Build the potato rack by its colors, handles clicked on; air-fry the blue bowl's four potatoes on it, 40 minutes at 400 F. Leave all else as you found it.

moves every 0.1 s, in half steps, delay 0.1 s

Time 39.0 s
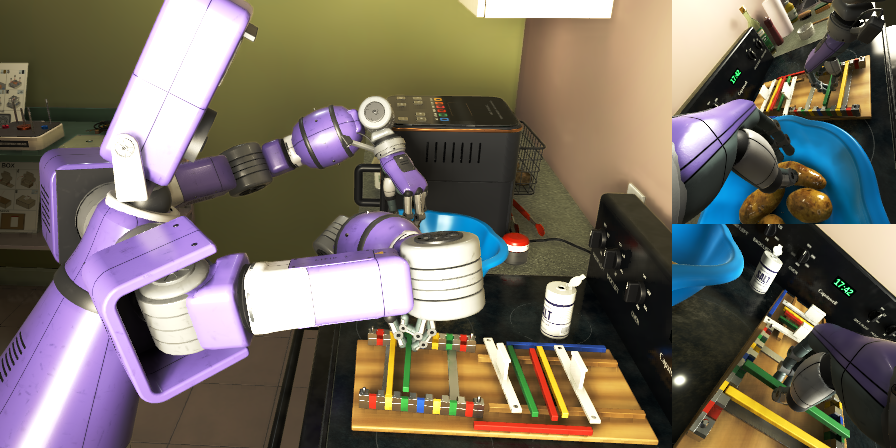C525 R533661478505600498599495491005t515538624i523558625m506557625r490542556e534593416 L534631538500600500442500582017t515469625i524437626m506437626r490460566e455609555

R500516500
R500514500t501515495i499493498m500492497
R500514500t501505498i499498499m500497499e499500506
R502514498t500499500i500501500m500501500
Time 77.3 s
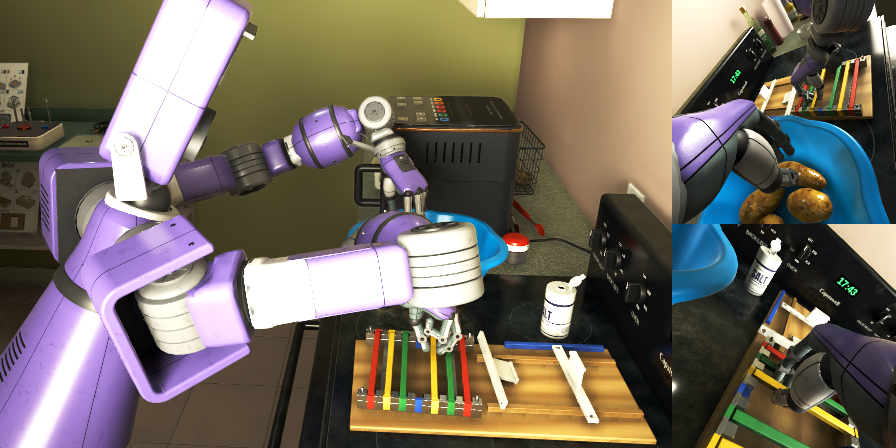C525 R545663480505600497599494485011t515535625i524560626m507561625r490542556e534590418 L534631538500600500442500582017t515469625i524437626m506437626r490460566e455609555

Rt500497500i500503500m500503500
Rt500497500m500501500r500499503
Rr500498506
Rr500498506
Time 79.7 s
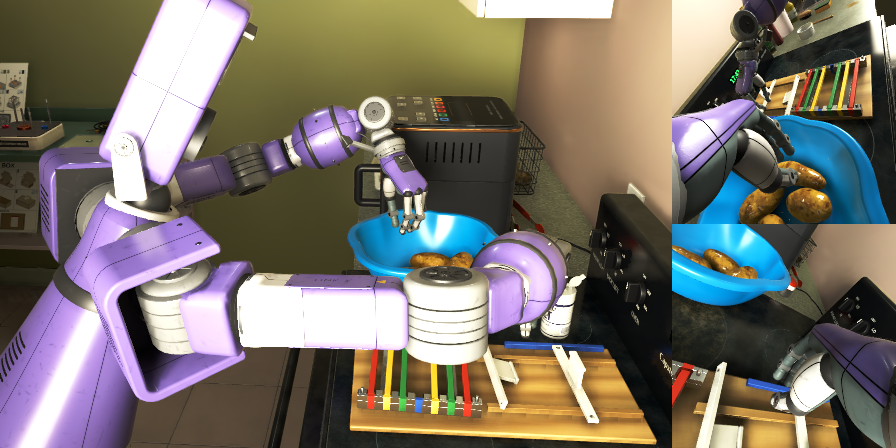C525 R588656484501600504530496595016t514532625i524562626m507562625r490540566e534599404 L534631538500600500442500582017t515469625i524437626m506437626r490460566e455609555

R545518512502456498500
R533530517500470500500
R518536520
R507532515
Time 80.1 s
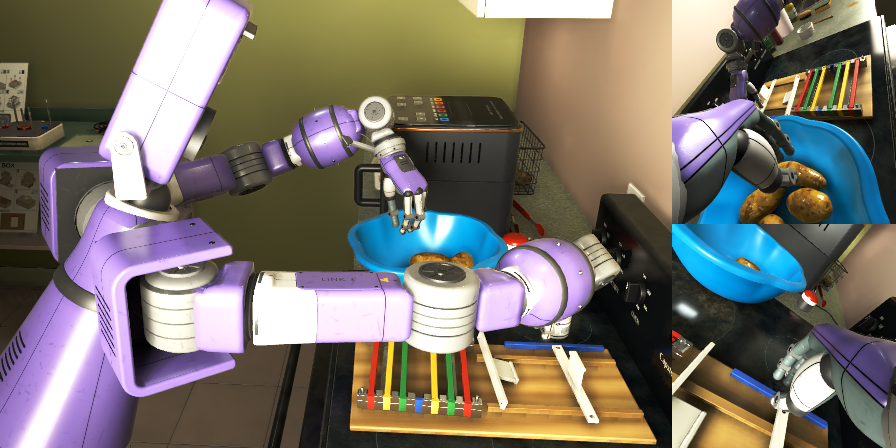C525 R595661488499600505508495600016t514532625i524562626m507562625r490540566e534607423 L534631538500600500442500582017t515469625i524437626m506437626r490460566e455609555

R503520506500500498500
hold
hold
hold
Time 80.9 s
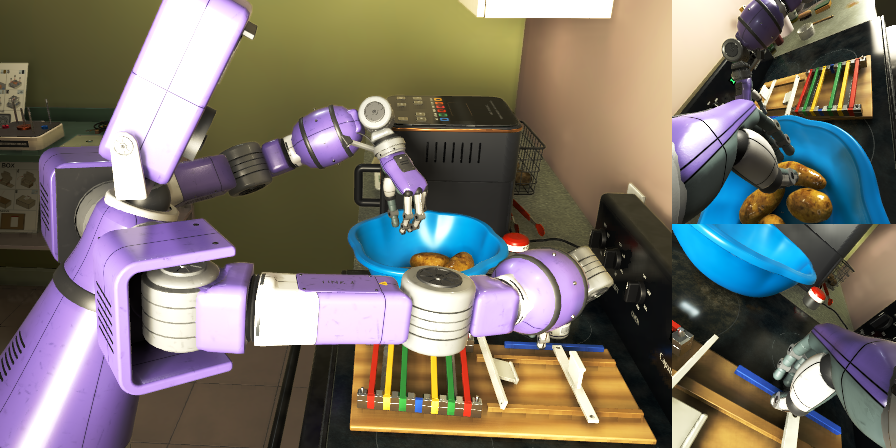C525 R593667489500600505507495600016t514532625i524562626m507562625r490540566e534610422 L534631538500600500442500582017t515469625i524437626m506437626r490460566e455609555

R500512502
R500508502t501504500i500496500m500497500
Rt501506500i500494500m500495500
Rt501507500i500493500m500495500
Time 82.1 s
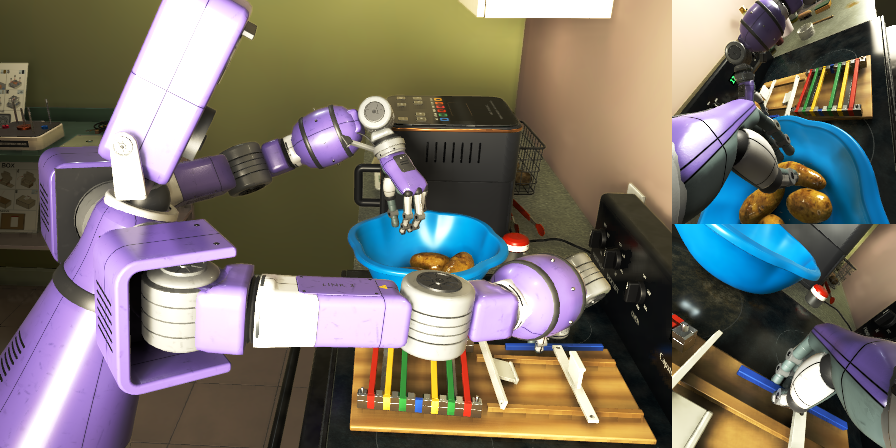C525 R593668489500600505508495600005t514535625i523554626m506556625r490540562e534611423 L534631538500600500442500582017t515469625i524437626m506437626r490460566e455609555

R500488502
R500468500r500500497
R500438500
R498416498r500501497
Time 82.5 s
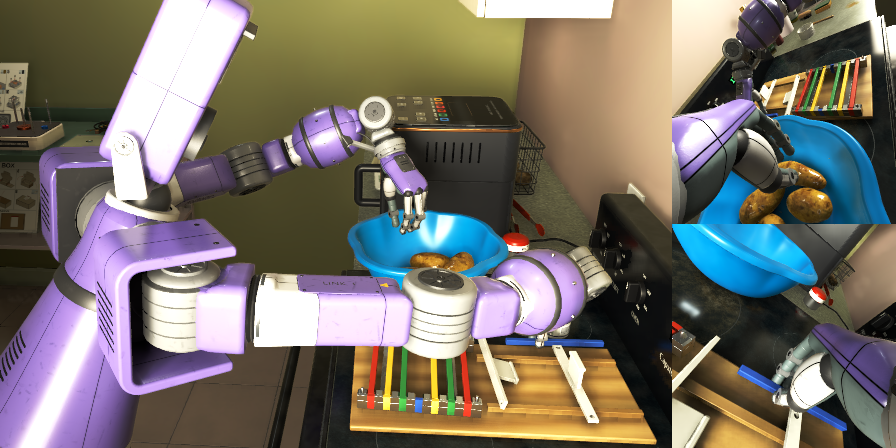C525 R593662489500600505508495600005t514536625i523555626m506556625r490540559e535608421 L534631538500600500442500582017t515469625i524437626m506437626r490460566e455609555

R488422497500510500500e504448458
R476444494500522500500
R459470488500538500500r500501499
R445488485500548500500
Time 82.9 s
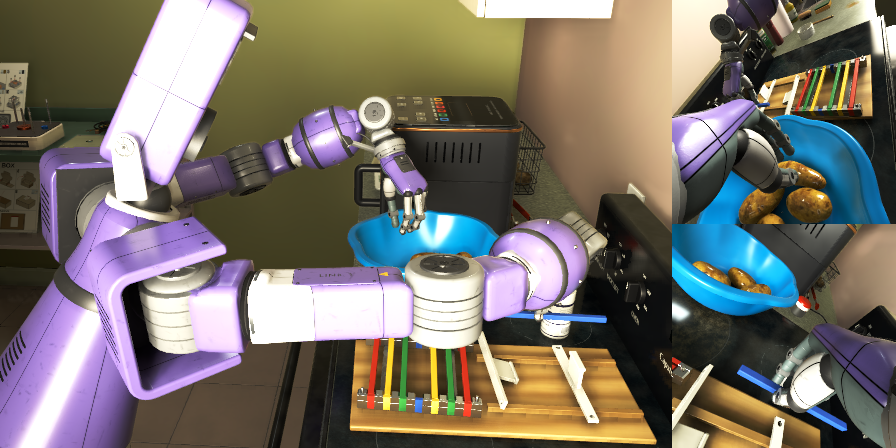C525 R589650488502600505522495598005t514536625i523555626m506556625r490541557e535598409 L534631538500600499442500582017t515469625i524437626m506437626r490460566e455609555

R435498486500554500500
R431500488502554502500m500491496r500501499
R431502488502554502500
R431502486502556502500e489480467
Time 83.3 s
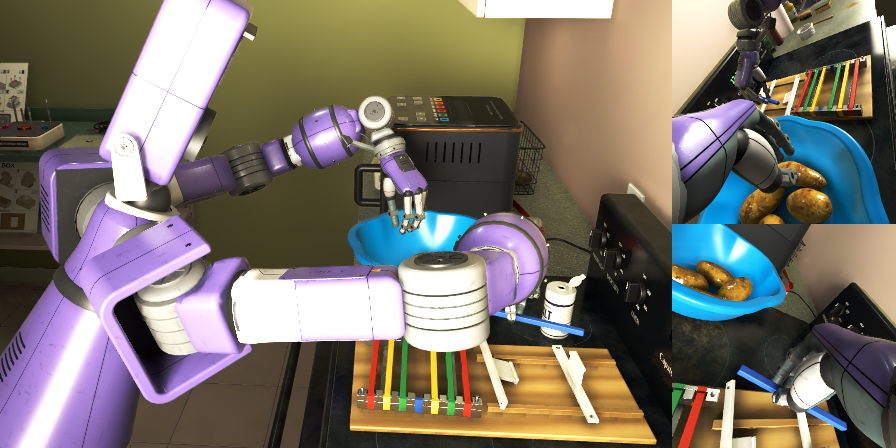C525 R574650484503600504560495580005t514536625i523555626m507556625r490543556e531588396 L534631538500600499442500582017t515469625i524437626m506437626r490460566e455609555

R433500488500558502500e494492481
R435498486500560502500e496488496
R437498488500558500500
R435498488500558500500
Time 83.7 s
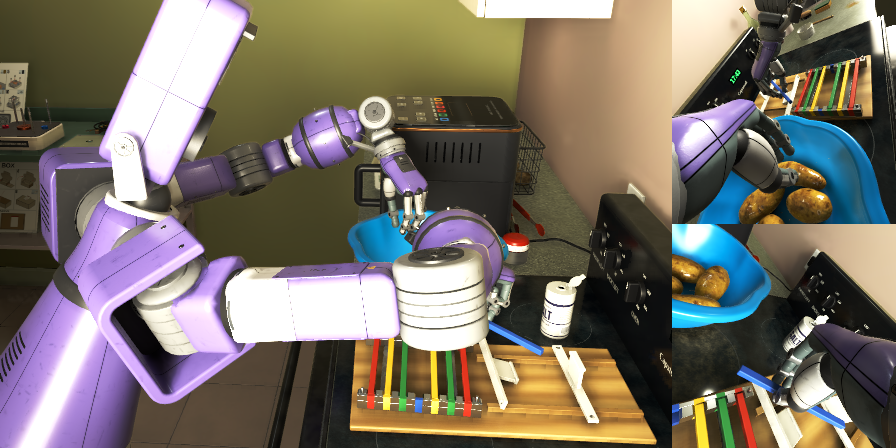C525 R562650482504600503584495553005t514536625i523555626m507556625r490543556e530586394 L534631538500600499442500582017t515469625i524437626m506437626r490460566e455609555

R435500488500558500500
R435502486500560500500
R435502486500558500500e507486555
R437502486500556502500e505482561
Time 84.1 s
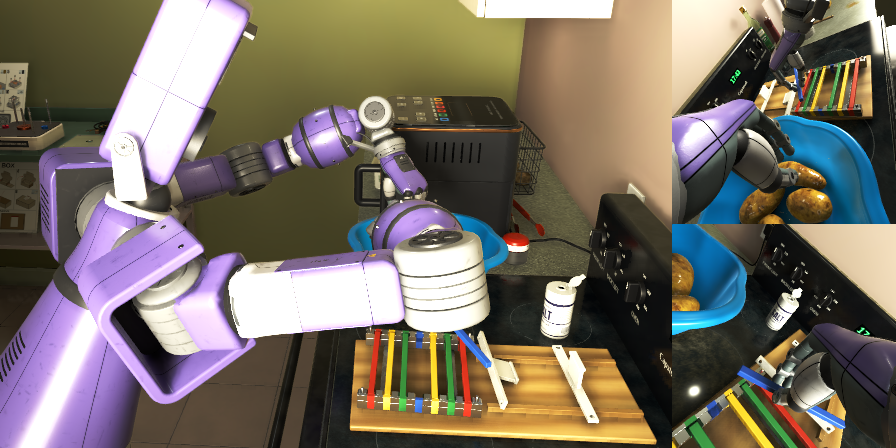C525 R549650479506600502599494515005t514536625i523555626m507556625r490543556e532584402 L534631538500600500442500582017t515469625i524437626m506437626r490460566e455609555

R445510489500548502500
R457524490498538502500
R476536494498522502500
R492540499
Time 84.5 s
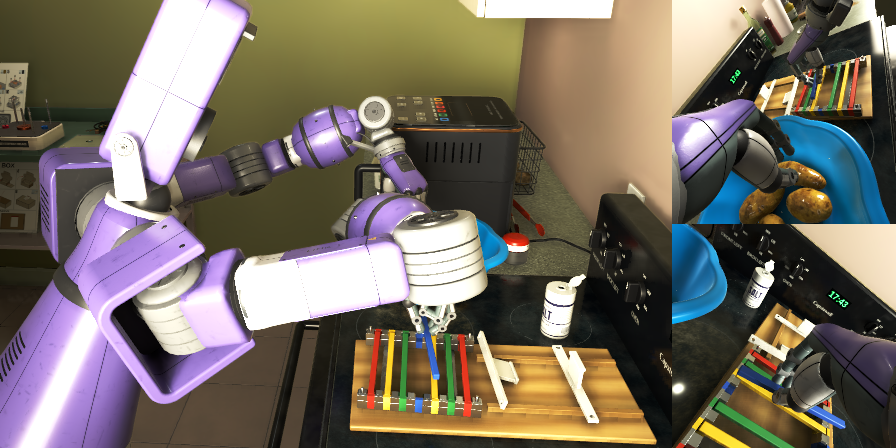C525 R540654477506600500599494489005t514536625i523555626m507556625r490543556e533584411 L534631538500600500442500582017t515469625i524437626m506437626r490460566e455609555

R498528500
R498512500
hold
hold
R498506502498506502500
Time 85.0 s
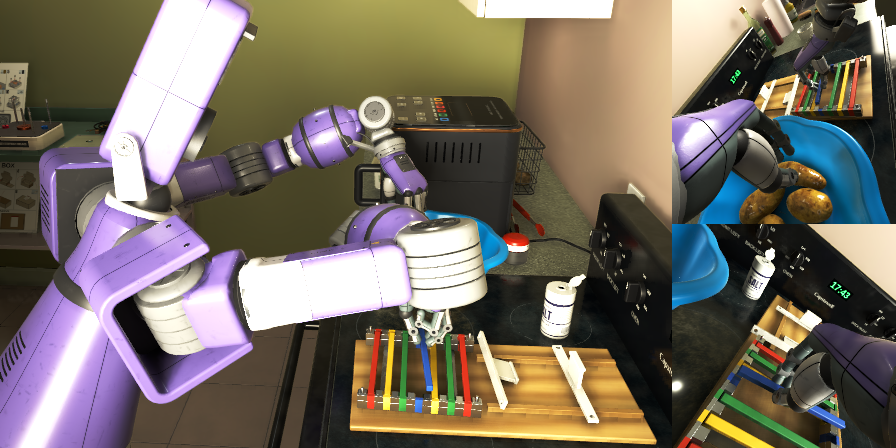C525 R540657477505600500599495488005t514536625i523555626m507556625r490543556e533587412 L534631538500600500442500582017t515469625i524437626m506437626r490460566e455609555

R496512502494510501500
R494516503494512501500
R494516503494512499500
R496516502
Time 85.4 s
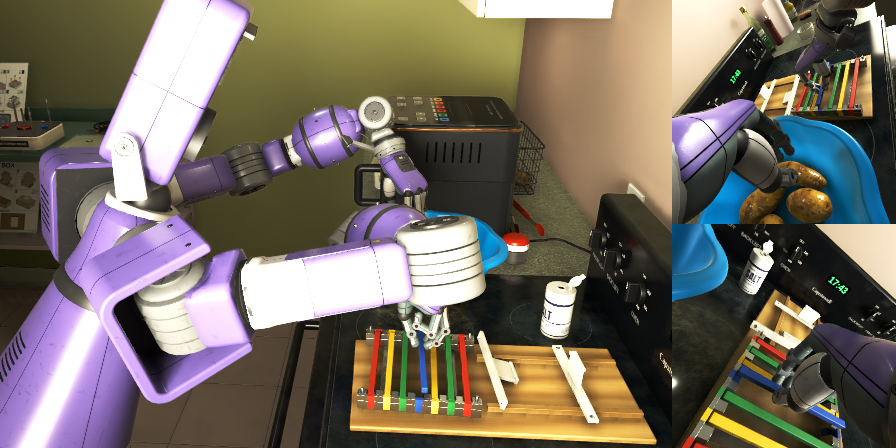C525 R539660477504600496598495481005t514536625i523555626m507556625r490543556e534588417 L534631538500600500442500582017t515469625i524437626m506437626r490460566e455609555

R500514500t504523492m498490495
R502514498
R500514500t503517494i499492497m499492496e499498506
R498510500t501506498i500497499m500497499e500498504
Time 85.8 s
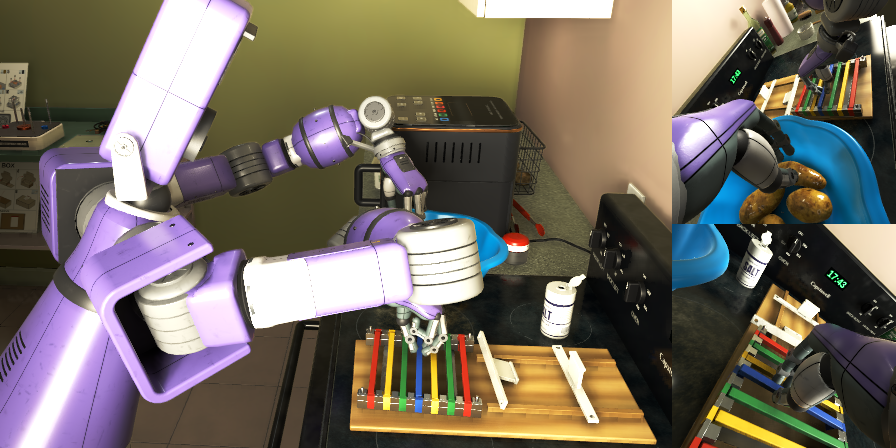C525 R539662477505600495598494480005t514536625i523555626m506556625r490543556e534589418 L534631538500600500442500582017t515469625i524437626m506437626r490460566e455609555

Rt500499500i500501500m501500500
Rt500499500i499501500m501501500
R500508500t500498500i499502500m501502500
Rt500498500i500502500m500502500
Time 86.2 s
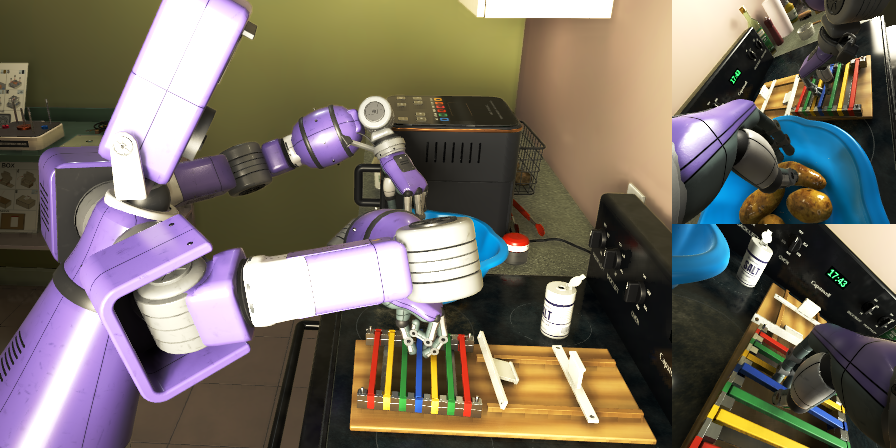C525 R539664477505600495598495480009t513534625i523557626m507558625r490543556e534589419 L534631538500600500442500582017t515469625i524437626m506437626r490460566e455609555

Rt501495500i500506500m500506500r500499502
Rm500506500r500499505
Rt502495500m500506501r500499505
Rt502495500i501505500m499506501r500499506
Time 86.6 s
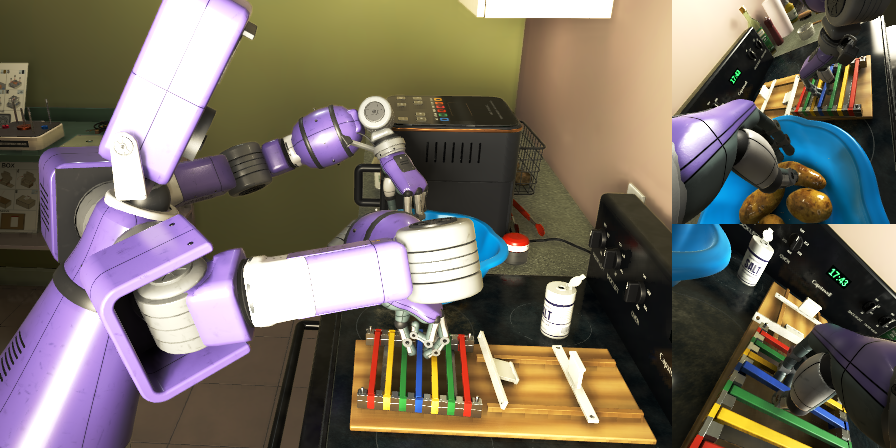C525 R539664477505600495598494480012t514533624i523559625m507561624r490542559e534589419 L534631538500600500442500582017t515469625i524437626m506437626r490460566e455609555

Rr500499505
Rt501494501i501505501m499506502r500499504
R500500500i501505501m500505502
R500498500t501493501
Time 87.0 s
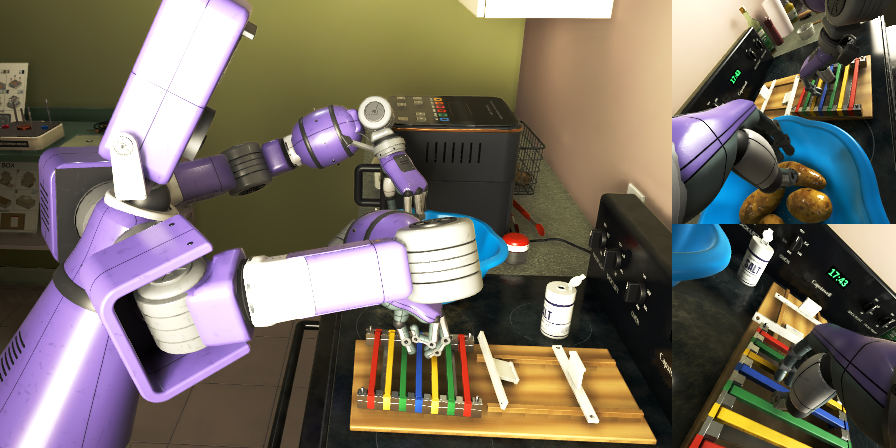C525 R538664477505600495598494480013t515533623i523560624m506562624r490540565e534589419 L534631538500600500442500582017t515469625i524437626m506437626r490460566e455609555

R502496500i501505501m500505502r500500501
R502496500t500492502m500505503
Rt500492502i501505502
Rm501505502
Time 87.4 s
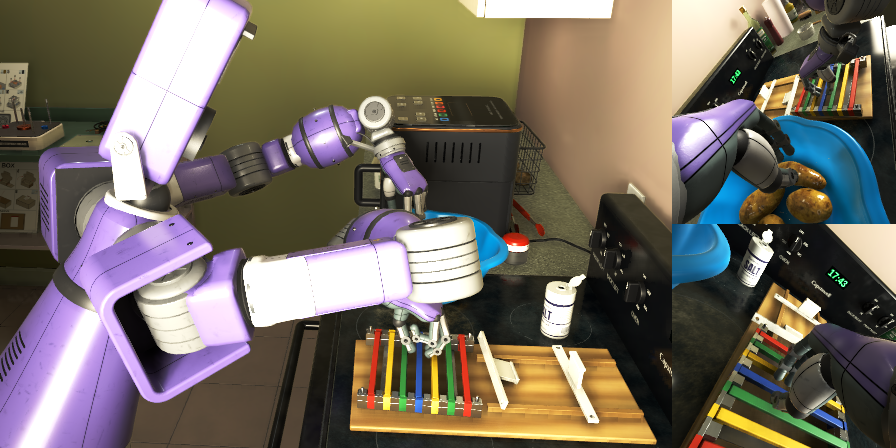C525 R538663477505600495598494480016t516532624i524562625m506563625r490540566e534589418 L534631538500600500442500582017t515469625i524437626m506437626r490460566e455609555

Rm501503501
R500500500i501503501 L500500498
R500486500t499494501m500501500 L507504489500496500500
R502470496500498500500 L516506475502488500500
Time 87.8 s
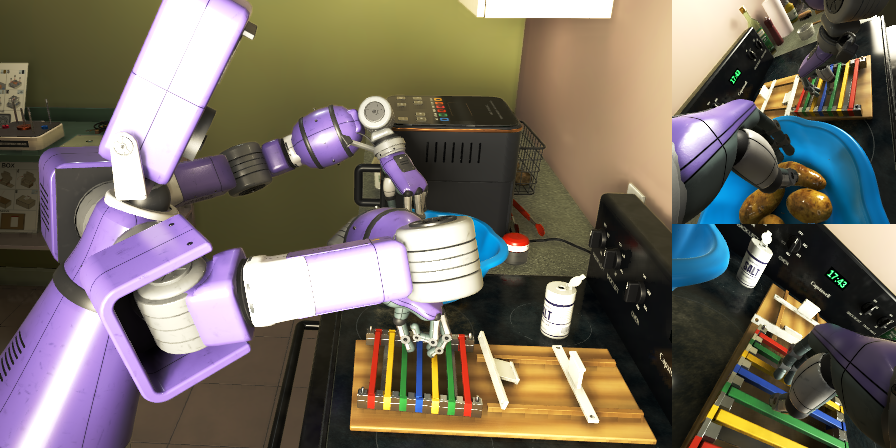C525 R539661477505600495598494480023t516528625i524565626m507567627r490540566e534588418 L535632537500600500441500581017t515469625i524437626m506437626r490460566e455609555

R510460481500488500500t499499501i500499500m500497499 L528512452502478502500
R521460464500474498500t500504500i499497499m500496499 L538516433502468502500
R535464445502458496500t500506499 L550520412502458502500e522508478
R542470431503448494500 L557522403502452500500e531502471
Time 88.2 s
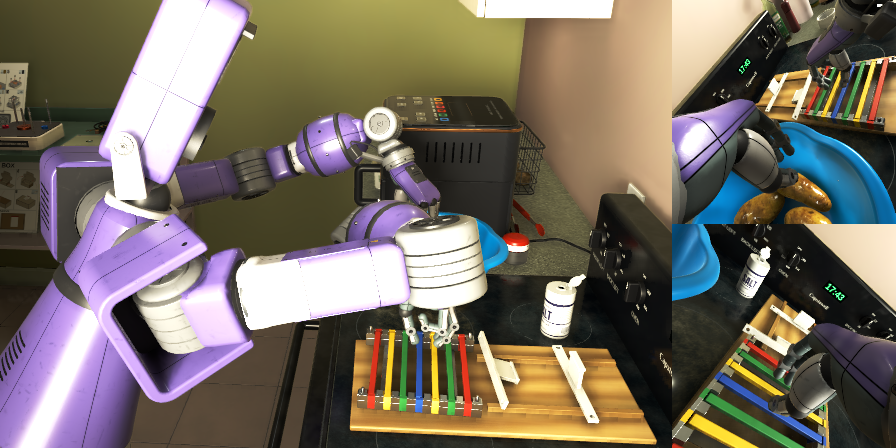C525 R543654471507600496600493497019t515529625i524563626m506563625r490540566e532585403 L542635525498600501425498567017t515469625i524437626m506437626r490460566e459611552

R539470425503444494500 L559524397502452500500
R531470422503442494500 L559524395502450500500
R519472425502442496500 L559524399500450502500
R508472426502442496500 L559524399500450502500
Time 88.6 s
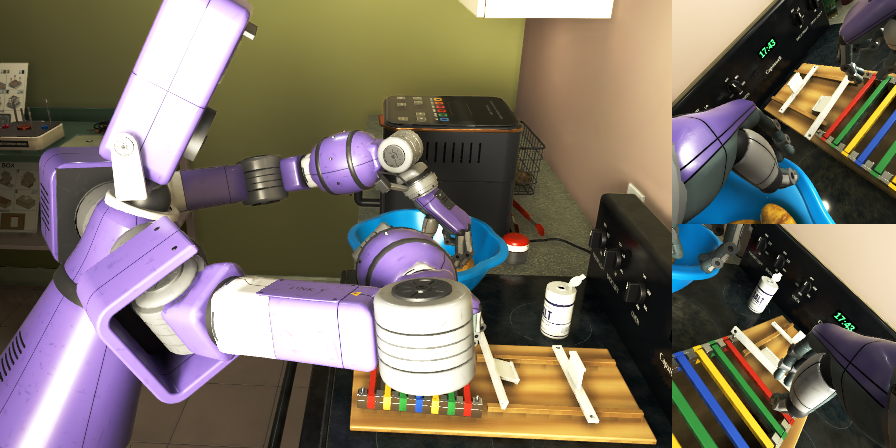C525 R549648456510599502593490536017t515531624i524563626m506563625r490540566e520591371 L554640504496600501407496537017t515469625i524437626m506437626r490460566e468611541

R494472427504442496500 L559524401500450502500e554476414
R484472426504442496500 L557524405502452500500e548458410
R476472428504442496500 L545530426502460500500e539456419
R474474433504446496500 L533538447502470500500e526474432
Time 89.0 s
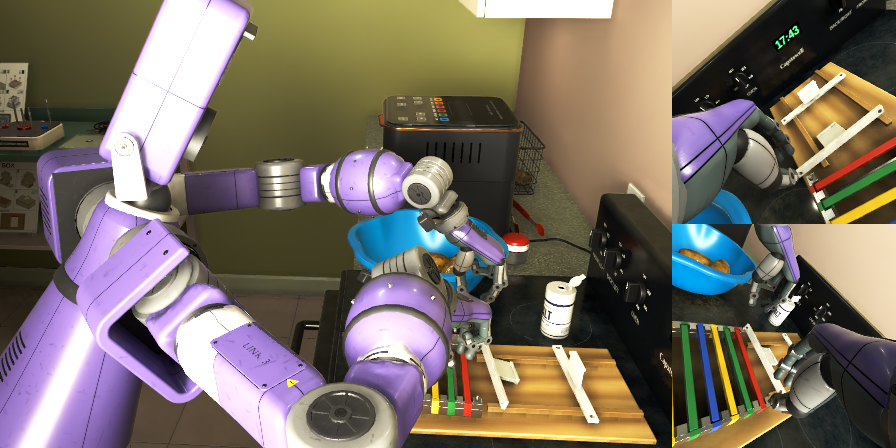C525 R547642441510599510570486570017t515531624i524563626m506563625r490540566e500606349 L565645485495600500400495506017t515469625i524437626m506437626r490460566e478604523

R476480450504458496500 L518550474500484500500e516502459
R483486466502470498500 L509554487e506520480
R491494483500482500500 L504554498
L502540500
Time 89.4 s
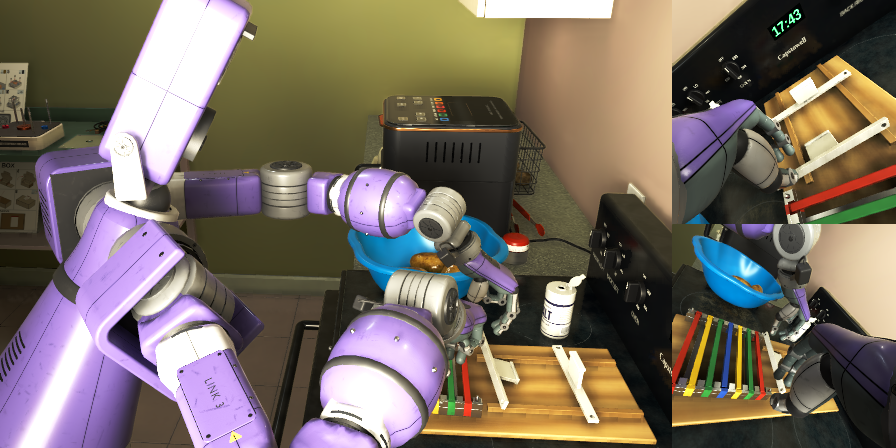C525 R543638434510598515552482583017t515531624i524563626m506563625r490540566e489613344 L568655481495600500400495499017t515469625i524437626m506437626r490460566e480606517

R500500498 L500524500
hold
hold
hold
L500508502
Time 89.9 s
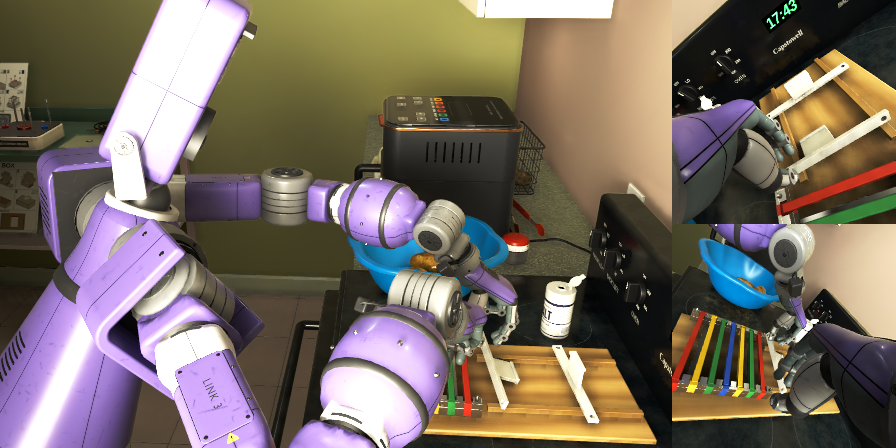C525 R543638434509598515552483584017t515531624i524563626m506563625r490540566e489613344 L568658481495600500400495499017t515469625i524437626m506437626r490460566e480608517

L500518500
L500524500
L502522500
L502522500
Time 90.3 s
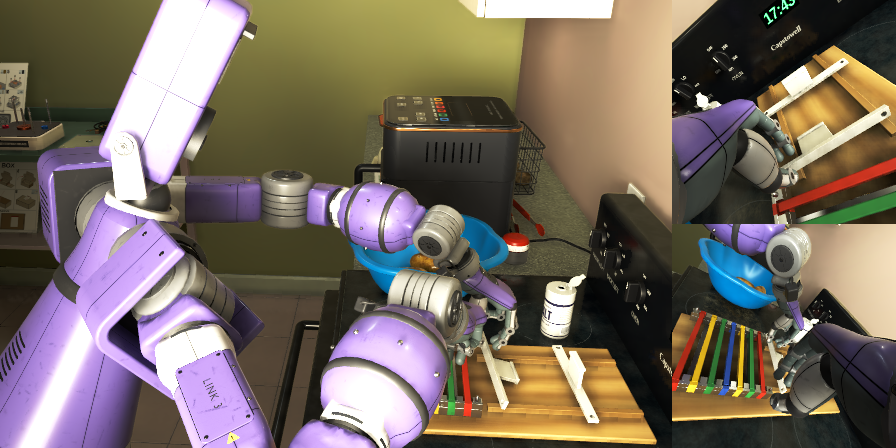C525 R543638434509598515552483584017t515531624i524563626m506563625r490540566e489613344 L568662481495600500400495499017t515469625i524437626m506437626r490460566e479610517

L500522500t500496500i500503500m500504500
L500514498t500494500i500506500m500506500
Lt500494500m500506500
L500500500t500495500i500506500m500506500
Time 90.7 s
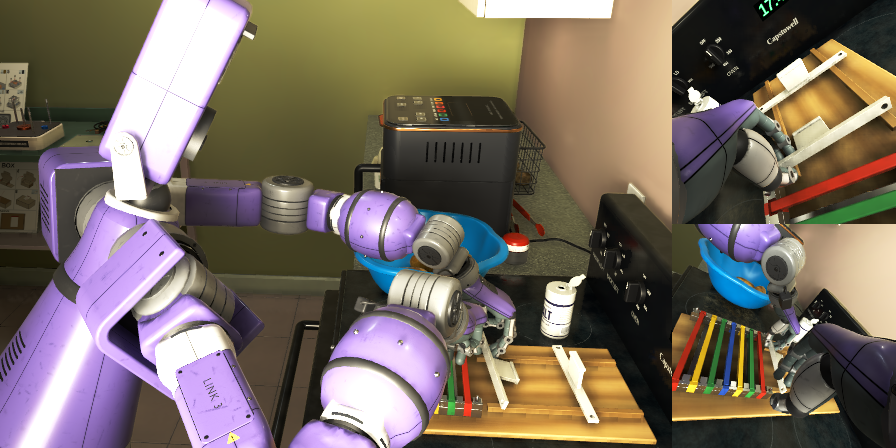C525 R543638434509598515552483584017t515531624i524563626m506563625r490540566e489613345 L568665481495600500400495499009t515465625i524441626m506441626r490460566e479612516

Lt500495500i500506500m500506500
Lt499500499i500506499m500506499
Lt500494498i499503499m500502498
Lt501485495i498504498m500504497r500500497
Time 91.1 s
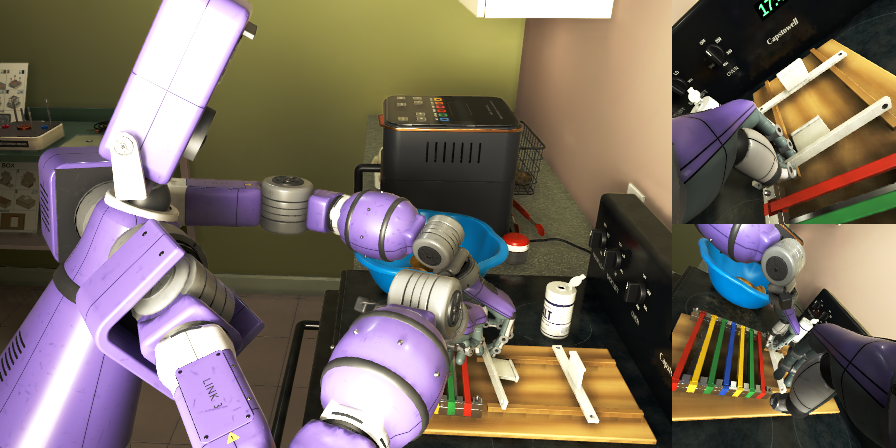C525 R543638434509598515552483584017t515531624i524563626m506563625r490540566e489613345 L568665481495600500400495499003t515465625i525446626m506446626r490460566e479612516

Lt502477491i498506497m500507496
Li498508496m499509495r500500497
Lt502480492i498510496m499510495r500500497
hold
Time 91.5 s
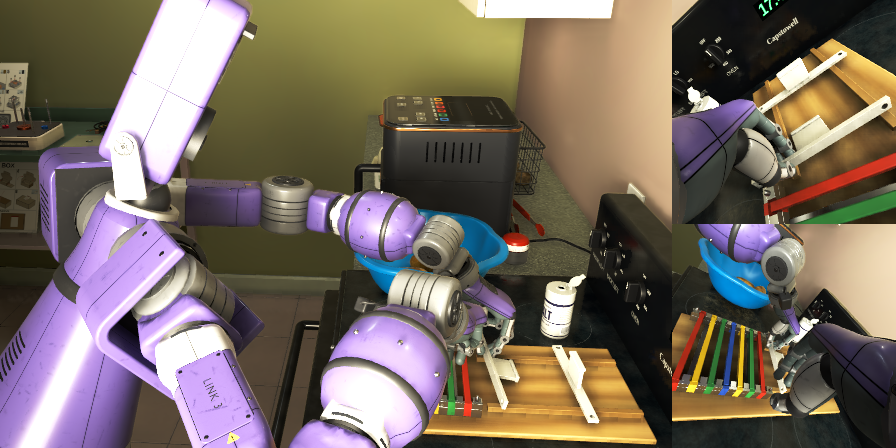C525 R543638434509598515552483584017t515531624i524563626m506563625r490540566e489613345 L568665481495600500400495499001t515461624i524445625m506445625r490460563e479612516

Lr500500497
Lr500499497
L500498500
L500484500r500499497
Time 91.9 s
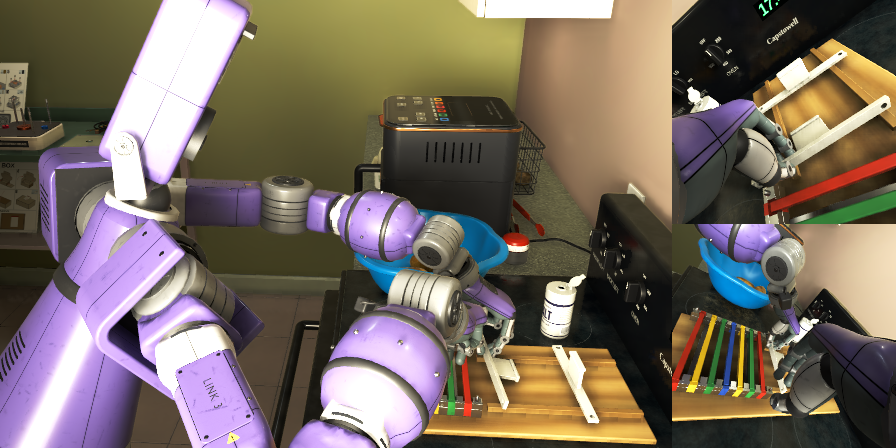C525 R543638434509598515552483584017t515531624i524563626m506563625r490540566e489613344 L568665481495600500400495499001t515461624i524445626m506445625r490459559e479612516

L500468500
L500452500
L498446500i497511496r500499499
L490450505496506496500e491474533
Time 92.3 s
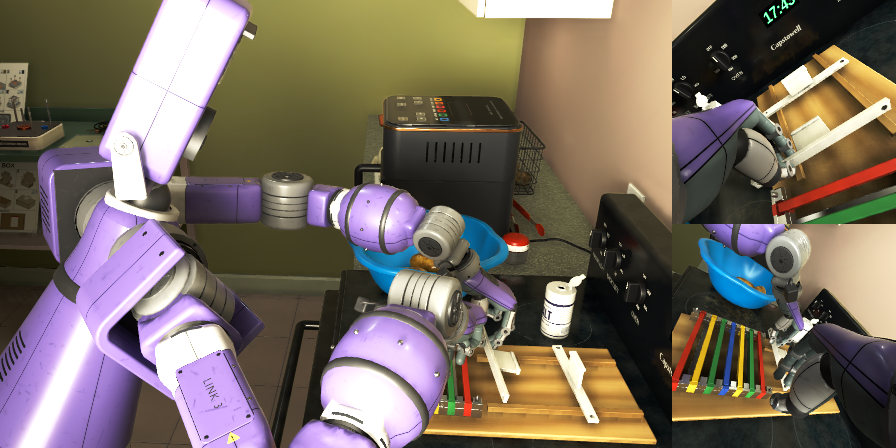C525 R543638434509598515552483584017t515531624i524563626m506563625r490540566e489613344 L568658481495600500400495499001t515461624i524445626m506445625r490459557e480608517

L483460509493516489500
L477470514488528481500
L471478515484536475500
L466482519483540470500
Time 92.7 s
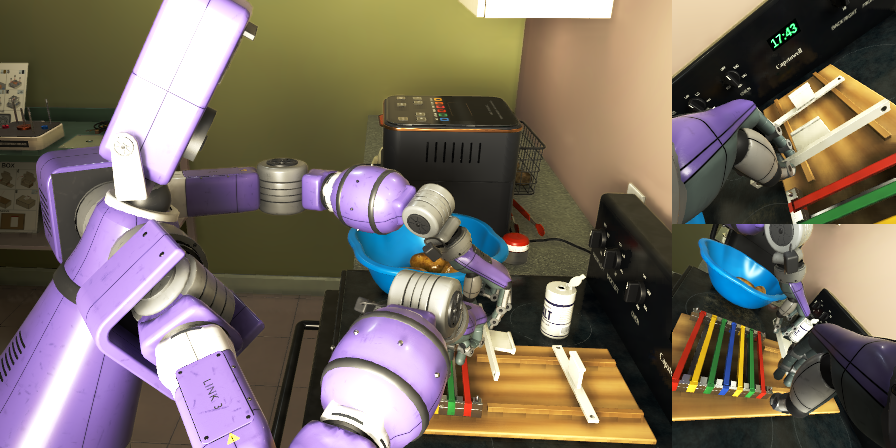C525 R543638434509598515552483584017t515531624i524563626m506563625r490540566e489613345 L565650482504600494401505513001t515461624i523445626m506445625r490458556e474608532

L466482517482538472500
R500502500e498482496 L479488512487526483500
Re497472494 L494496503495510493500e486504517
Re497470494 L500500498
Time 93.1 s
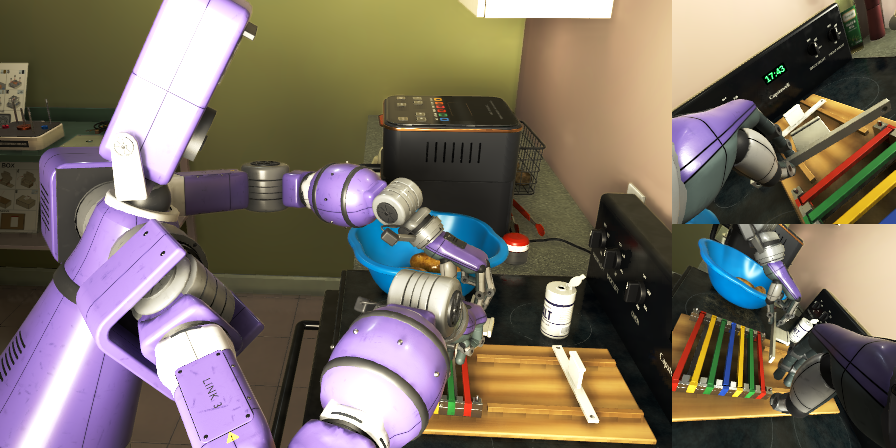C525 R543639434509598515552483584017t515531624i524563626m506563625r490540566e489611344 L560647485518597482408523532001t515461624i523445626m506445625r490458556e467613542

Re497470494
Re498476496
Re496476498 Le502498498
Re494472497
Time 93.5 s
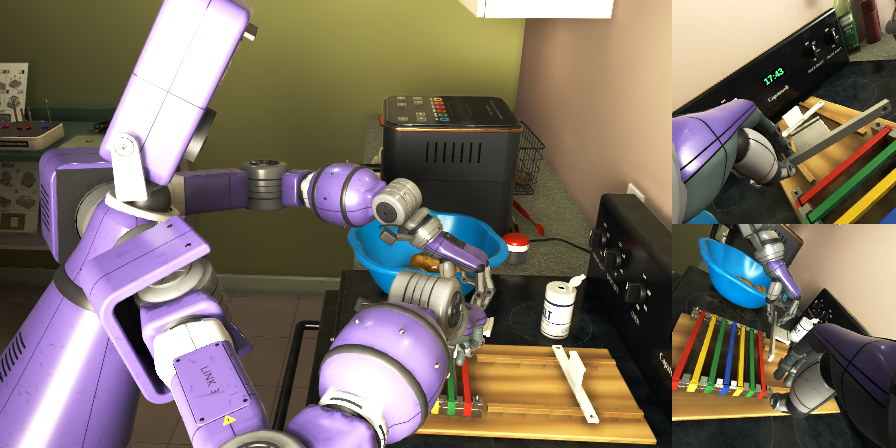C525 R543638434509598515552483584017t515531624i524563626m506563625r490540566e488605343 L560647485518597482408523532001t515461624i523445626m506445625r490458556e467612542

Re496474498
Re498476500
Re496470500
Re496470500
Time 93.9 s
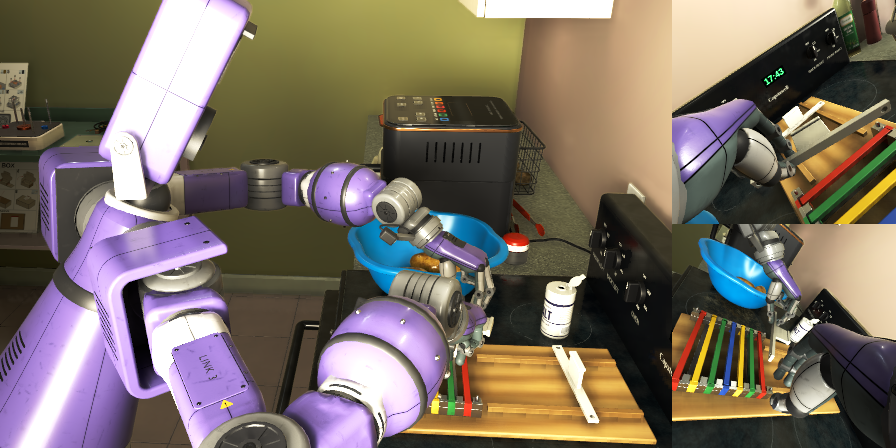C525 R543638434509598515552483584017t515531624i524563626m506563625r490540566e488599343 L560647485518597482408523532001t515461624i523445626m506445625r490458556e467612542

Re496472500
Re496472500
Re496466502
Re498468504
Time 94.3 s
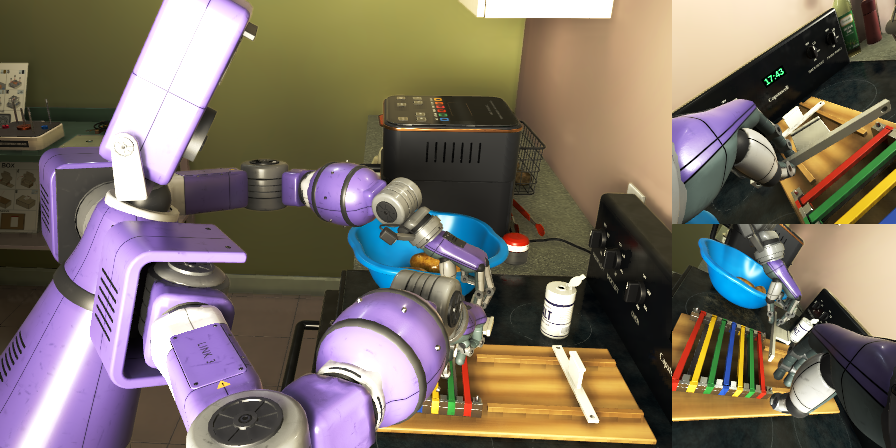C525 R543638434509598515552483584017t515531624i524563626m506563625r490540566e487593343 L560647485518597482408523532001t515461624i523445626m506445625r490458556e467612542

Re497462506
R500500500502500500500e495460506
Re495458508
R499496508506494501500 L490496505495512492500
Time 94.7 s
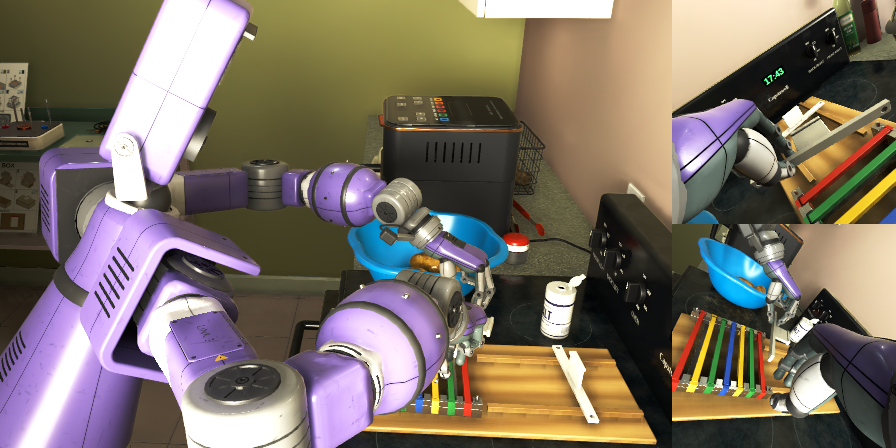C525 R543639434509598515552483584017t515531624i524563626m506563625r490540566e486585344 L560647485518597482408523532001t515461624i523445626m506445625r490458556e467612542

R498492518512484499500 L475488512488528481500
R499488534522472500500 L466484519482538474500
R500486546528462500500 L466480521483540470500
R501482554534454499500 L468482519483542470500
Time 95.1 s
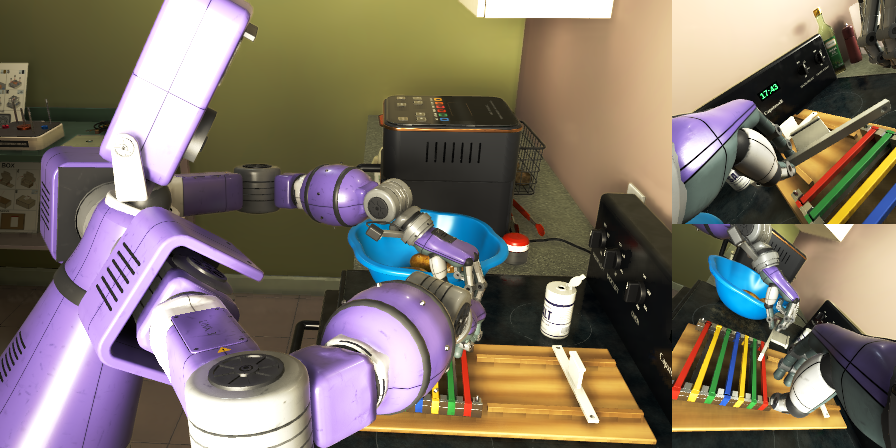C525 R542637439506596526540473588017t515531624i524563626m506563625r490540566e490590345 L555645487526592470420538547001t515461624i523445626m506445625r490458556e458620550

R501480554536452497500 L470482519483542470500
R501480556536452497500 L468482519480542472500
R501482558536452499500 L468482521483542470500
R501484554534456499500 L472486518484534475500
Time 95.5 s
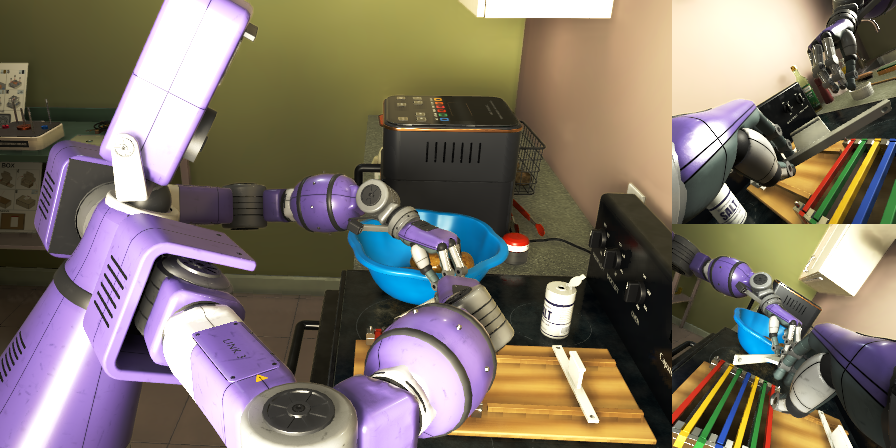C525 R542632451495587550510451587017t515531624i524563626m506563625r490540566e501601350 L549640490532581451446558560001t515461624i523445626m506445625r490458556e453632550

R502486548532462499500 L481490510488526481500
R502486546530464499500 L485492507491520485500
R502486548530460499500e557564561 L492494503495512492500
R501484552532458499500e558582575 L496498502498506498500
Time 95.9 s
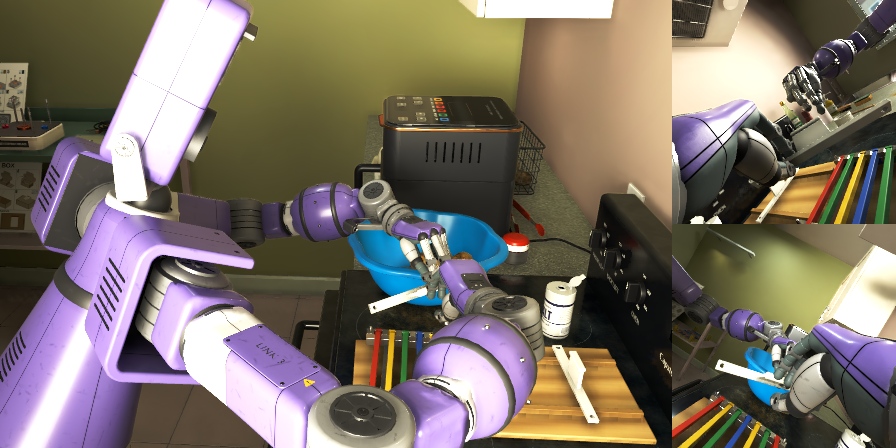C525 R542629462479574564487433573017t515531624i524563626m506563625r490540566e513609361 L545638492533572439465569563001t515461624i523445626m506445625r490458556e453637547

R502490544526464500500e546578574 L500502500
R501490534520474500500e533558563
R500496518510486499500e515534535
R499498506504496500500
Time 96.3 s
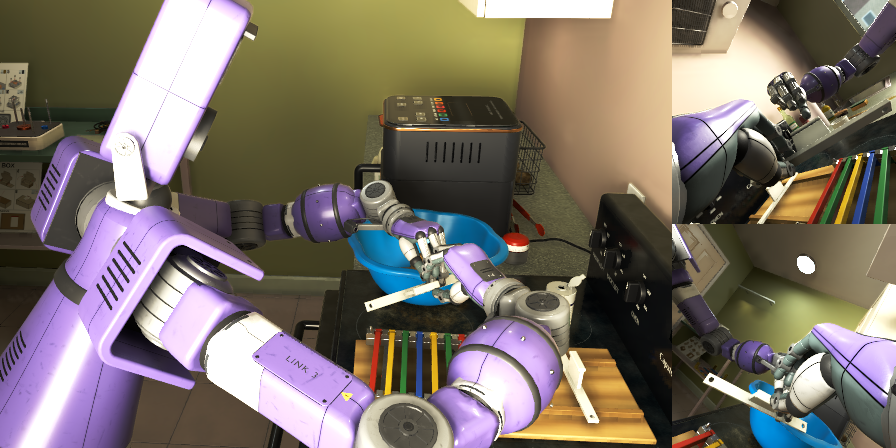C525 R542626470463562569472421555017t515531624i524563626m506563625r490540566e520622373 L545638492532572438466570563001t515461624i523445626m506445625r490458556e453637547

R500500500
hold
hold
hold
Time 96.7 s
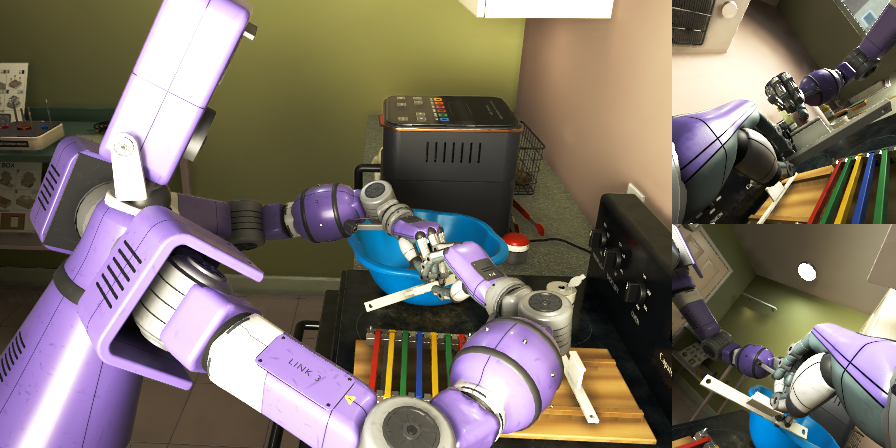C525 R542626471463561570471421554017t515531624i524563626m506563625r490540566e520622373 L545638492532572438466570563001t515461624i523445626m506445625r490458556e453637547

R499510508502498500500
R497520516504498498500e501528516
R494526524504498498500e498540522
R492526525e498542524
R490524525502500500500e496538522
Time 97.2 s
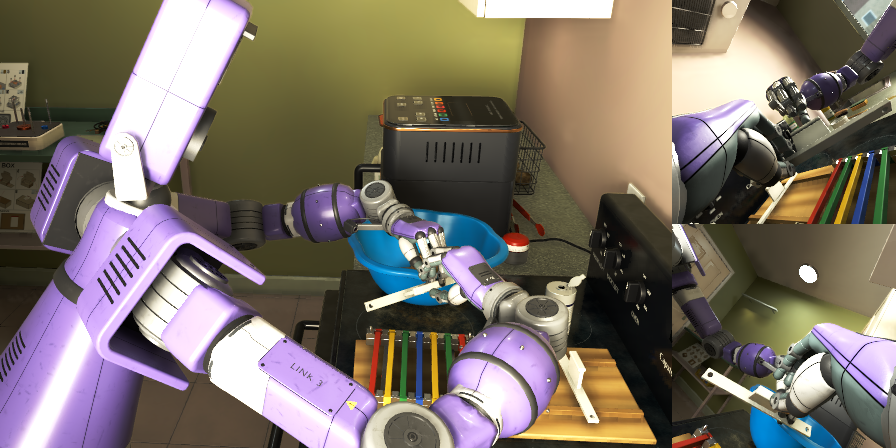C525 R541629474462560571470420552017t515531624i524563626m506563625r490540566e520629377 L545638492532572438466570563001t515461624i523445626m506445625r490458556e453636547

R488524525502500500500e496536520 L500500500
R488518523e497528516
R488518521e497522514
R493510513e497512510
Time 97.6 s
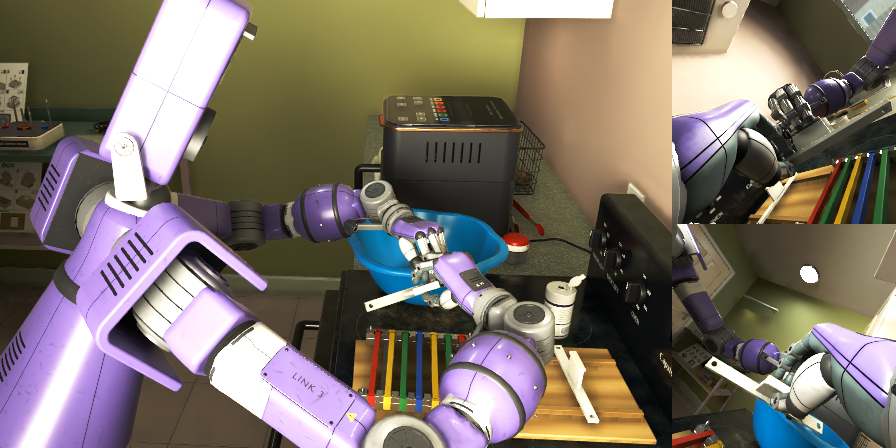C525 R539634479462559571470420551017t515531624i524563626m506563625r490540566e519635381 L545638492532572438466570563001t515461624i523445626m506445625r490458556e453637547

hold
hold
Rt500502500i500497500m500497500
Rt500504500i500495500m500495500
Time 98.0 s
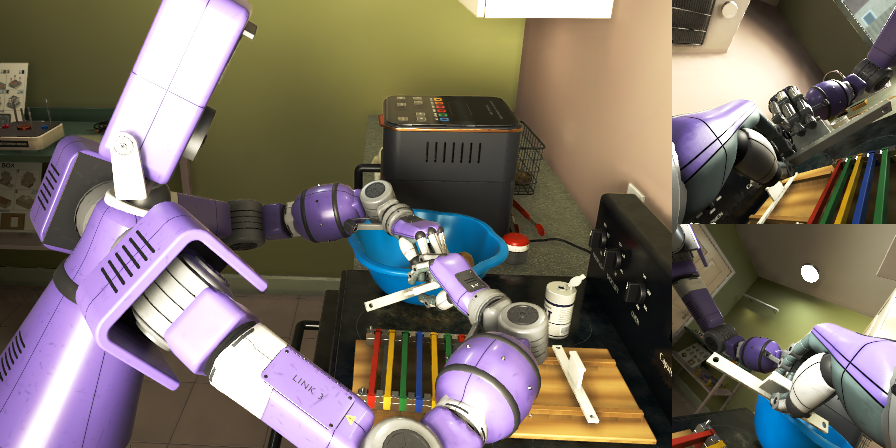C525 R538635480462560571470420551016t515531624i524562626m506562625r490540566e519636381 L545638492532572438466570563001t515461624i523445626m506445625r490458556e453636547

Ri500494500m500495500
Rt500504500i500494500m500495500
Rt500504500i500494500m500495500
Rt500504500i500494500m500495500
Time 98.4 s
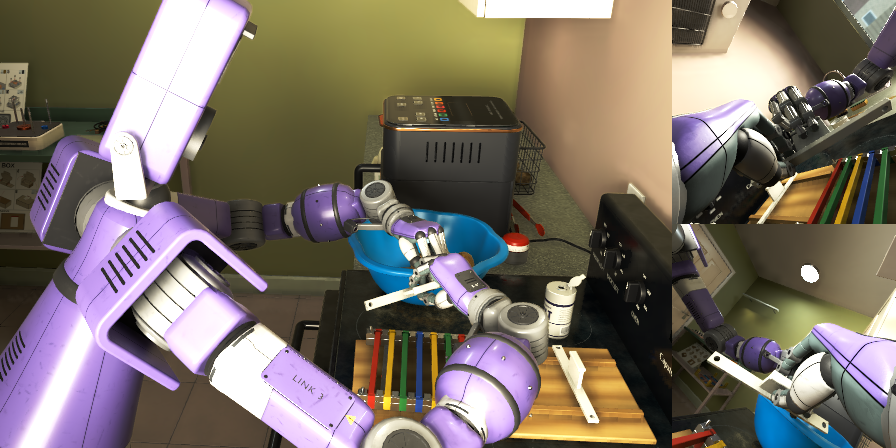C525 R538635480462560571470420551005t515536624i524555626m506555626r490540566e519636381 L545638492532572438466570563001t515461624i523445626m506445625r490458556e453636547

Rt500502499i499498499m500499499
Rt500508497i499497498m500497498r500500498
Rt501513495i498495497m499495497r500500497
Rt501514495i499494497m499494497r500500497
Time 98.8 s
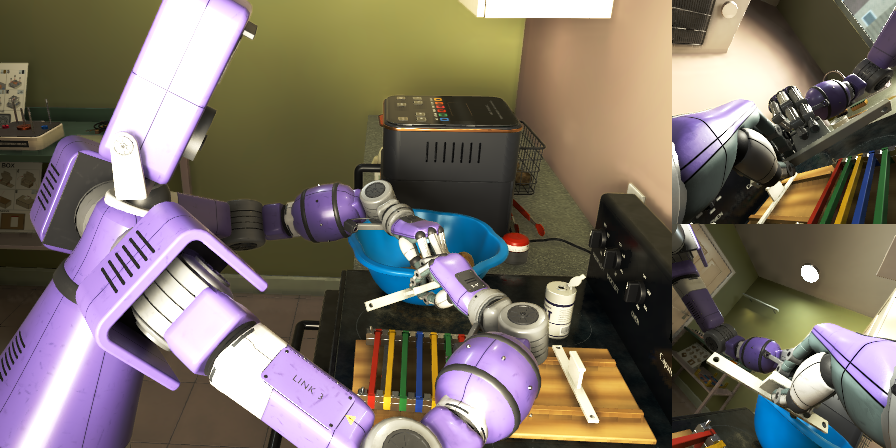C525 R538635480462560571470420551002t515537624i524554625m507554625r490540564e519636381 L545638492532572438466570563001t515461624i523445626m506445625r490458556e453636547

Ri498493497r500500497
Rr500500497
Rr500500497
Rr500500497
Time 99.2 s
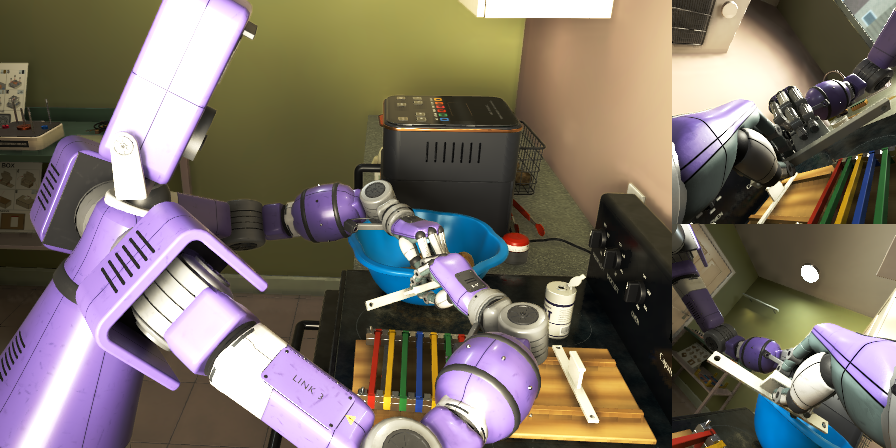C525 R538635480462560571470420551002t515537624i523554625m506554625r490540561e519636381 L545638492532572438466570563001t515461624i523445626m506445625r490458556e453636547

hold
Rr500501497
Lt503481493i498511495r500499500
Lt502485495i499508497m500507497
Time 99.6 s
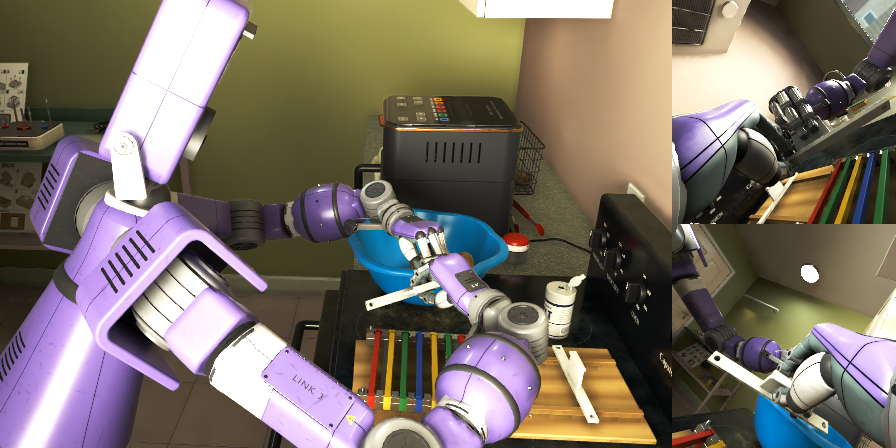C525 R538635480462559571470420551002t515537624i523554625m506554625r490541557e519636381 L545638492532572438466570563001t515461624i524446626m506446625r490457556e453636547

Rr500501499 Lt501495498i499503499m500502499r499500500
Lt499500500i499499500m500499500r500501500
Lt500501500i499498500m500498500
Lt500501500i500498500m500498500
